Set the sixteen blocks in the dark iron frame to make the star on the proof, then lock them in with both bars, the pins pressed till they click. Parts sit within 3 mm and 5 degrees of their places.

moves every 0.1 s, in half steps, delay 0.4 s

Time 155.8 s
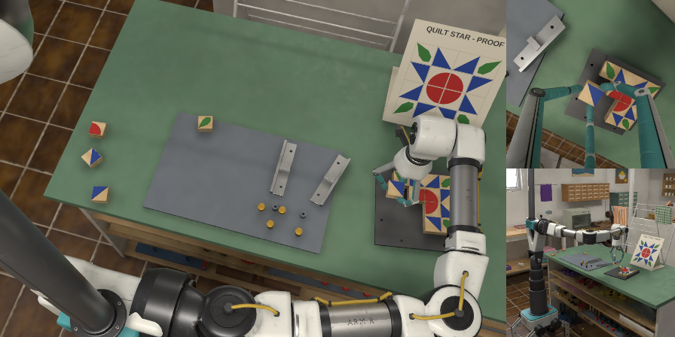C566 R589814377500600500599500484040t500475699i525514699m476512699e581743288

Rt500501500
R496496499500500500500
hold
R497498498t500503499i489497497m512497497
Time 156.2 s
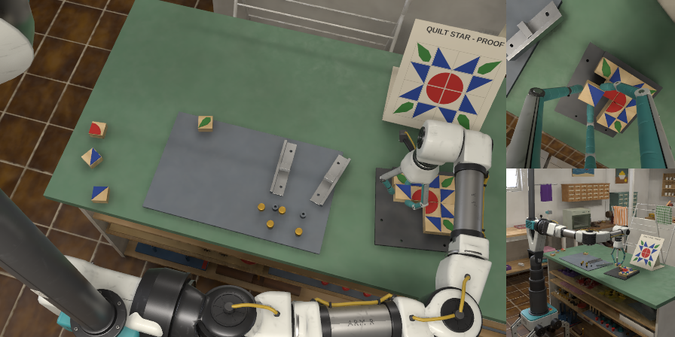C566 R592817376501600500600499491040t500476698i525514699m476513699e581743287

R498516496500502503500t500505499i487495497m514495496
R496536495500504503500t500506499i486495497m515495496
R496550495t500505499
R495550496e500504503
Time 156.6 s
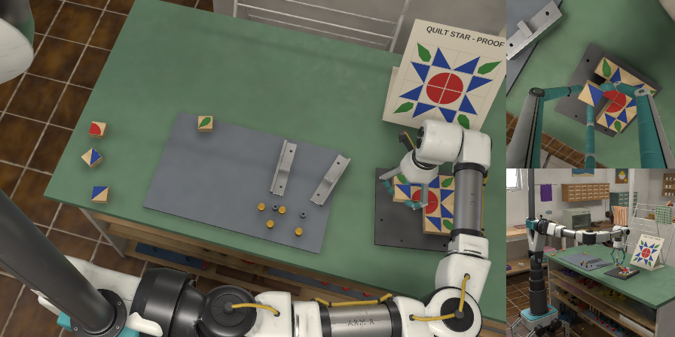C566 R592817376501600500600499491040t500476698i525514699m476513699e581743287

R497536498i485495496e499506504
R497524498t500503499i489496497m511496497e500500503
Rt500501500i496499499m504499499e499506502
Rt500499500i501500500m499500500
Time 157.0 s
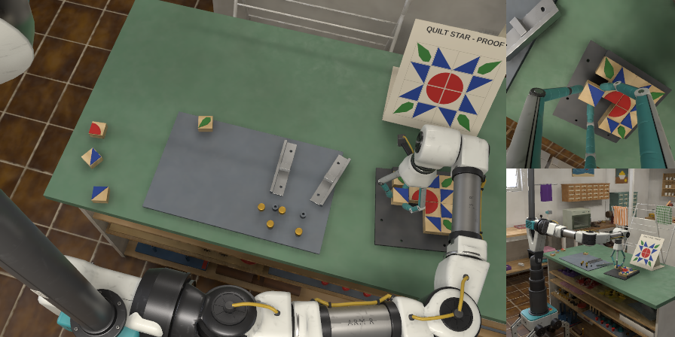C566 R592823375499600500599501490039t500477698i525514699m477513699e581744287

Rt500499500i501501500m499501500
Rt500498500i501501500m499501500
R498498499t500498500i502501500m498501500
Rt500498500
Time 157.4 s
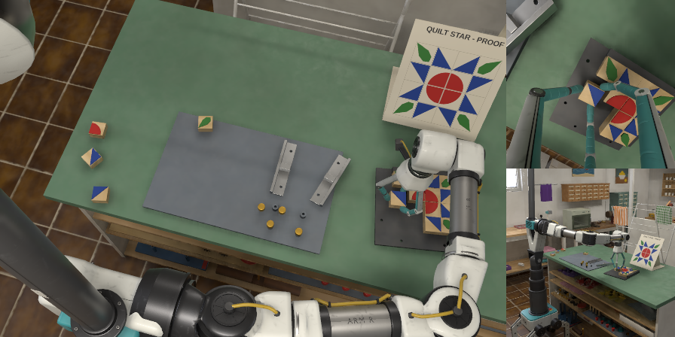C566 R591827375499600500599501489040t500476698i525514699m476513699e581744287

Rt500498500i501501500m499501500
R497496498503500500500t500497500i499500500
R495492496513498489500t500496501
R495488494526498482500i499500500
R494486491536498474500
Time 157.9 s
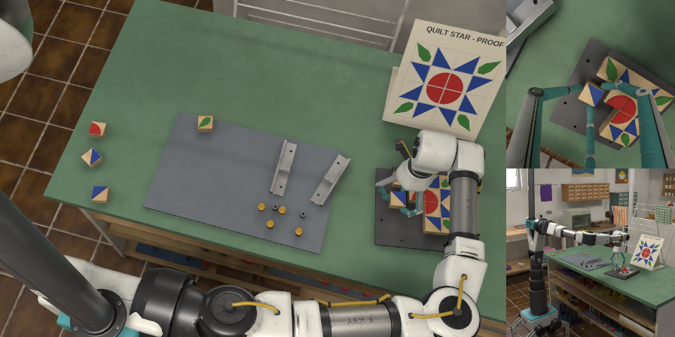C566 R591827375499600500599501489046t500473698i528515699m473514699e581745287

R492486487541500471500t500502500i498500500m502499500
R491490488540506470500t500504500i496498500m504498500
R490490493536512472500t500504500
R493494502527522480500t500501500i499499500m501500500
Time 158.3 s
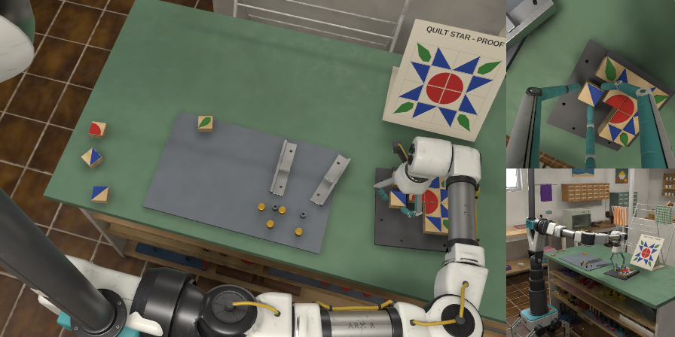C566 R592827376505600508599495490049t500469699i527515699m473515699e581743283

R499496514517530487500t500505499i494497499m506497499
R503498522509526494500t500501500i499500500m501500500
R505500524t500503500i497498500m504498500
R505498516t500507499i492495498m508495498
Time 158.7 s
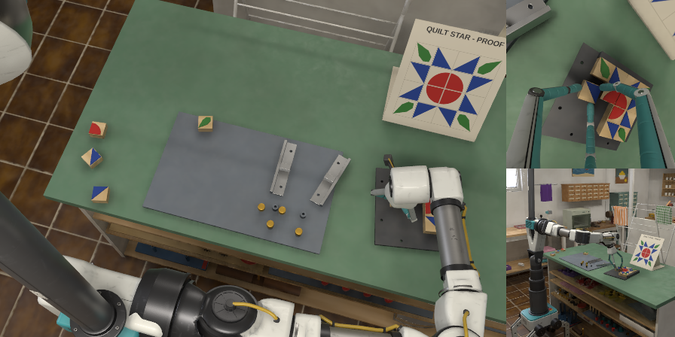C566 R592825375522593528597482484041t500473699i523514699m477513699e580738269

R504496508
Rt500505499i496498499m506497499
R502496504t500503499i501501501m505498499
Rt500502500i504502502m504499500
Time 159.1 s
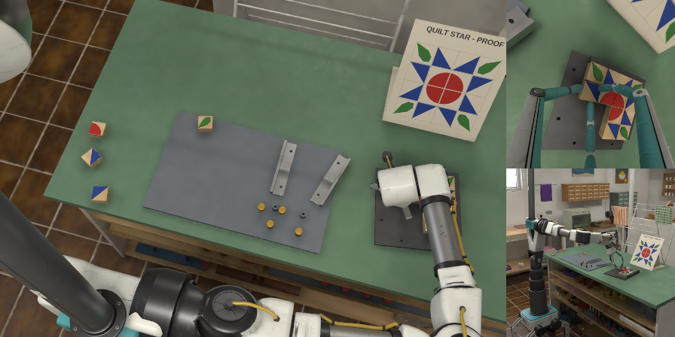C566 R593825379529591530593480470035t500476699i520512699m480512699e581739270

Ri504502501m503500500
Rt500501500
Ri502501501m503501500
R496494499t500501500i501500500m502500500
R489488492t500501500i499499500m501500500
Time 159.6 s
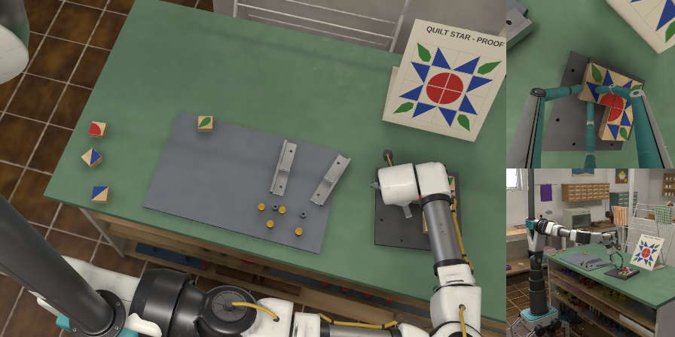C566 R593825379529591530593480470031t500476699i515509698m479511699e581739271

R481470489t500499500i500500499m499500500
R476442492498498499500t500498500i501501500m498501500
R456428502494496501500t500494500i506504500m496502500
R421436516493492502500t500491500i510506501m493505500
R387458526490490503500t500493500i509505501
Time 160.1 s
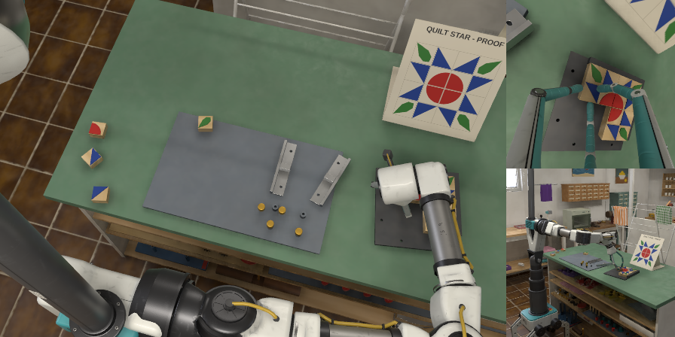C566 R593825379529591530593480470034t500476699i518510699m478512700e581739271

R366476530490488503500
R359488533489488502500e505520581
R356494533490488503500
R356494533490488503500
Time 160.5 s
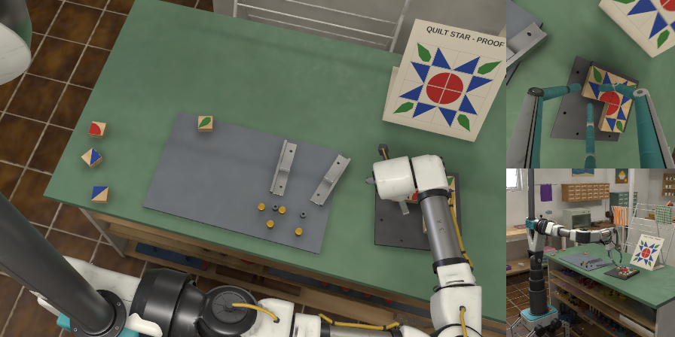C566 R589817379529591529594479472042t500471699i522513699m475513700e581738271

R356494533490488503500
R356496533489486504500
R356496533490486503500
R356496533490486503500
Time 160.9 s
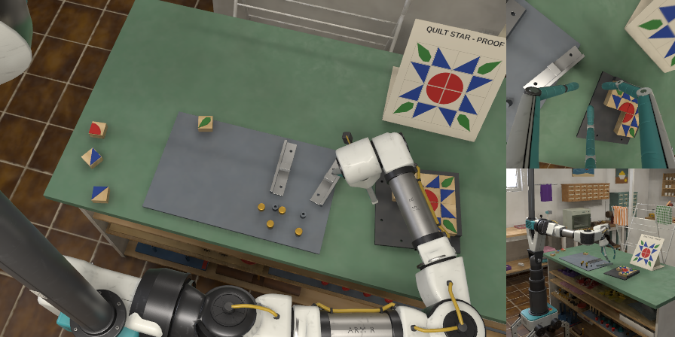C566 R568813383526593526596480479055t500466699i529516699m470517700e581742283

R355496532490488503500e464518620
R356496533489488504500
R356496533491488506500
R356496533492486504500
